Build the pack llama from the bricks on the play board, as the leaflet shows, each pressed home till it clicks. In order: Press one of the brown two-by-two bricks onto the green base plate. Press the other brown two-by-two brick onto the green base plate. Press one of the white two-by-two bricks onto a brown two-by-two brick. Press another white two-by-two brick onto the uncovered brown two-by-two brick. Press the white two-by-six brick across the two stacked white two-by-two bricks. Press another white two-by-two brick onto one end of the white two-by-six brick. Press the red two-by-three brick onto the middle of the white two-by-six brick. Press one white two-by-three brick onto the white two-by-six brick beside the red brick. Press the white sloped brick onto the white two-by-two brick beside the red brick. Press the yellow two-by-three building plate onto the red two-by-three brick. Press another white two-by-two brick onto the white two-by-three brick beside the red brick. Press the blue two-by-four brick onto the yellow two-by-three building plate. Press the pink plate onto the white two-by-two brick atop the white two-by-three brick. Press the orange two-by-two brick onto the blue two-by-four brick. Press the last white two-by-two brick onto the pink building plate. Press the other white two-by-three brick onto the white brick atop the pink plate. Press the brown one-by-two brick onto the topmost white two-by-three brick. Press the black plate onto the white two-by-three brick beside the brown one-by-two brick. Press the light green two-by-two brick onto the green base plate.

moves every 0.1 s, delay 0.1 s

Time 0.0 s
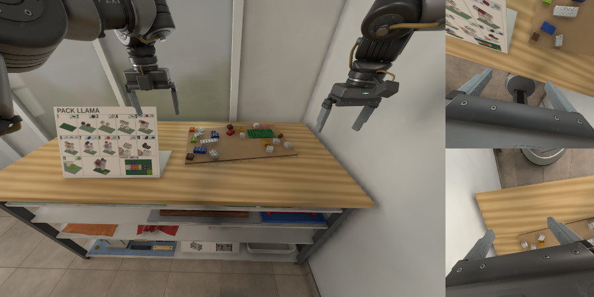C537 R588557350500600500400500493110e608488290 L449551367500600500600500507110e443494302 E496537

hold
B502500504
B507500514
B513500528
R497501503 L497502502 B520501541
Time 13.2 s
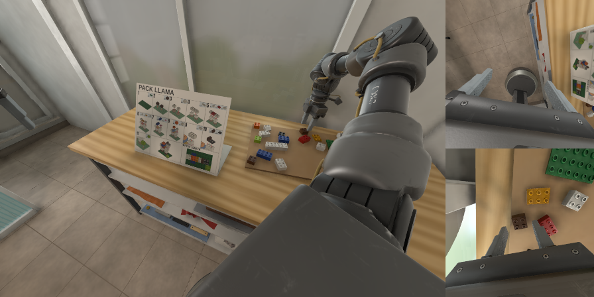C543 R609613410500600499508499400046e598520349 L381549313500600500578500563110e412492257 E461543

R500514500
R500507500
hold
hold
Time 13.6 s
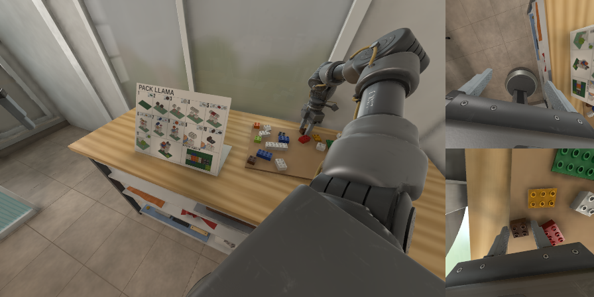C543 R609617410500600500508500400046e599523350 L381549313500600500578500563110e412492257 E461543

R500499499500501500460
R500499499500501500460
R500500500500500500460
R500500500500500500465
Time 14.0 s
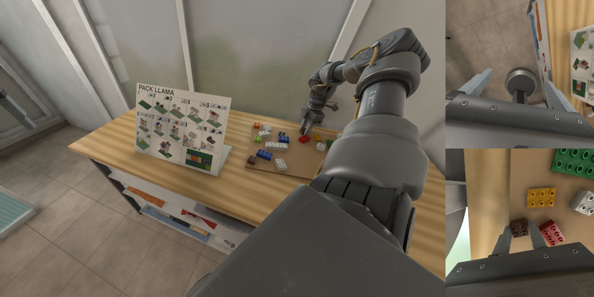C543 R609617410500600500507500400031e599523350 L381549313500600500578500563110e412492257 E461543

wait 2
R500499500
R500494500
R500488499
R503481495500501500500
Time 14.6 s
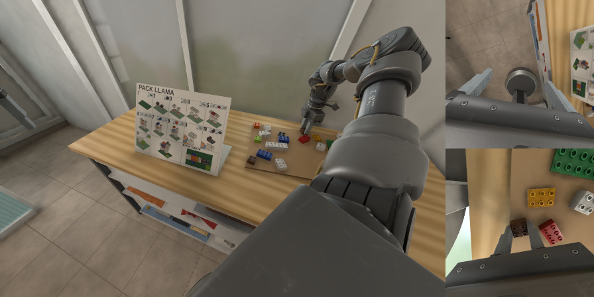C543 R609615410500600500507500400030e599521349 L381549313500600500578500563110e412492257 E461543

R508478490500504500500
R518484480500508500500
R526493471500511500500
R531498466500513500500
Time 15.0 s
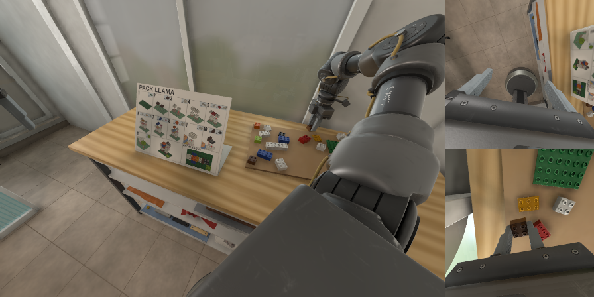C543 R616608402500600501496501400030e607517341 L381549313500600500578500563110e412492257 E461543

R532500463499514500500
R532500462499515500500
R530500464500514499500e521494471
R525504471500511499500
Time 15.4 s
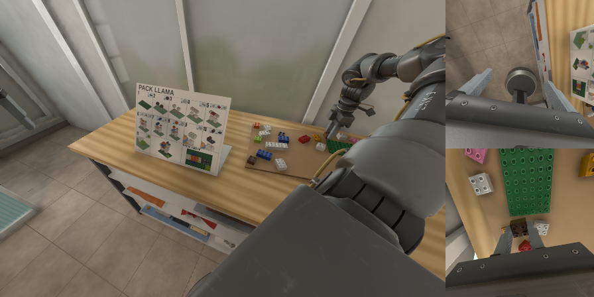C543 R630609386500600501475501403030e619516327 L381549313500600500578500563110e412492257 E461543

R517508479499508500500
R509510490
R503509497500501500500
R501505500
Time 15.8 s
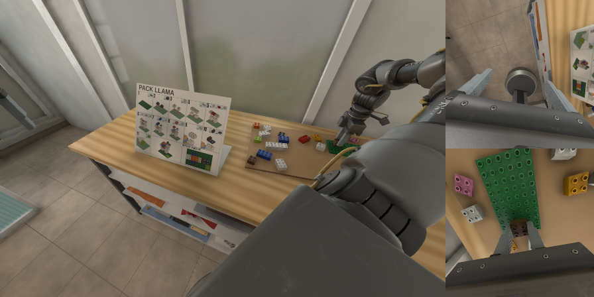C543 R635613380500600500468500405030e622517323 L381549313500600500578500563110e412492257 E461543

hold
hold
hold
R499502500
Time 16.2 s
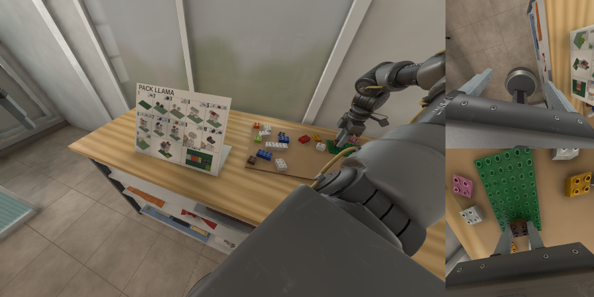C543 R635613380500600500468500405030e622517323 L381549313500600500578500563110e412492257 E461543

R499504500
R499505500
R500505500
R500505500
